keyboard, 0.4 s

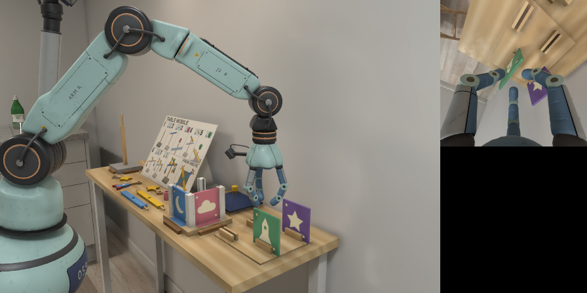R 105 323 851, -1 100 0, 77 1 63, 34, tips 0 -26 146, 21 13 146, -22 12 146. Base. Camera 462, 0 21 98, 100 2 0

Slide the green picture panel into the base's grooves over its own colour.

> d7 f10 s6 e3
